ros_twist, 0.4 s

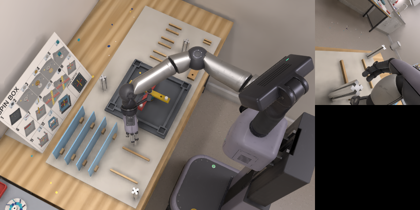R 467 102 133, 0 0 -100, -53 85 0, 41, tips 13 13 105, 20 66 105, 6 66 105, -8 34 56. Base. Camera 227 587 1608, 13 -40 -91, -90 -43 6

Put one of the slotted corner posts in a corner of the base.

twist: {linear: {x: 0.000, y: 0.002, z: -0.058}, angular: {x: 0.00, y: 0.00, z: 0.00}}
gripper: {position: 0.041}
thumb: {thumb_x: 0.000, thumb_y: 0.000, thumb_z: 0.000}
index: {index_x: 0.000, index_y: 0.000, index_z: 0.000}
middle: {middle_x: 0.000, middle_y: 0.000, middle_z: 0.000}
ring: {ring_x: 0.000, ring_y: 0.000, ring_z: 0.000}
cmd_vel: {linear: {x: 0.000, y: 0.000}, angular: {z: 0.000}}
